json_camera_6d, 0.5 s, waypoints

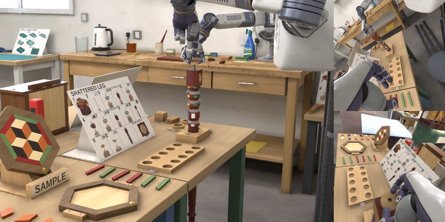R 119 -200 2014, 14 98 -13, -93 9 -36, 20, tips 17 22 107, 17 70 108, 6 44 67, -10 42 60, -22 40 54. L 71 -166 1357, -1 97 23, -17 23 -96, 31, tips 13 -24 124, 21 -74 125, 4 -67 125, -10 -42 57, -22 -41 51. Base. Camera 587, 0 -97 -23
{"right": {"position": [0.119, -0.200, 2.014], "rotation": [0.340, -0.172, -0.925, -0.930, 0.088, -0.358], "gripper": 0.020, "thumb": [0.017, 0.022, 0.107], "index": [0.017, 0.070, 0.108], "middle": [0.006, 0.044, 0.067], "ring": [-0.010, 0.042, 0.060], "little": [-0.022, 0.040, 0.054]}, "left": {"position": [0.071, -0.166, 1.357], "rotation": [0.986, 0.044, -0.160, -0.166, 0.226, -0.960], "gripper": 0.031, "thumb": [0.013, -0.024, 0.124], "index": [0.021, -0.074, 0.125], "middle": [0.004, -0.067, 0.125], "ring": [-0.010, -0.042, 0.057], "little": [-0.022, -0.041, 0.051]}, "base": [0.000, 0.000, 0.000]}

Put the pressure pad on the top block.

{"right": {"position": [0.120, -0.183, 2.018], "rotation": [0.340, -0.171, -0.925, -0.930, 0.088, -0.358], "gripper": 0.016, "thumb": [0.016, 0.024, 0.106], "index": [0.017, 0.066, 0.107], "middle": [0.006, 0.044, 0.067], "ring": [-0.010, 0.042, 0.060], "little": [-0.021, 0.041, 0.054]}, "left": {"position": [0.071, -0.166, 1.357], "rotation": [0.986, 0.044, -0.160, -0.166, 0.226, -0.960], "gripper": 0.031, "thumb": [0.013, -0.024, 0.124], "index": [0.021, -0.074, 0.125], "middle": [0.004, -0.067, 0.125], "ring": [-0.010, -0.043, 0.057], "little": [-0.021, -0.041, 0.052]}, "base": [0.000, 0.000, 0.000]}
